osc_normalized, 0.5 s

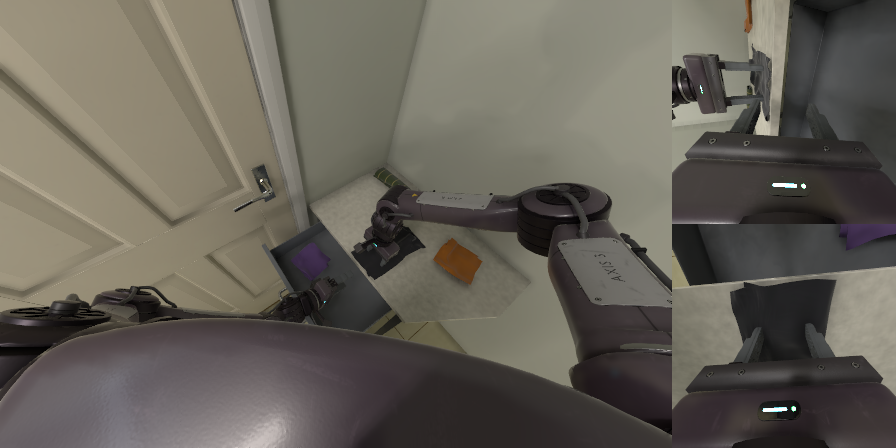R 471 -78 814, 0 0 -100, 71 70 0, 60. L 370 17 800, 66 -66 -34, -24 24 -94, 66. Base. Head 9 57. Camera 124 11 1530, 53 8 -84, 15 -99 0

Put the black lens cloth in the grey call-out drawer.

[-0.120, 0.098, 0.000, -0.001, -0.001, 0.006, -0.10, 0.000, 0.000, 0.000, 0.000, 0.000, 0.000, -0.21, 0.000, 0.000, 0.000, 0.000, 0.000]
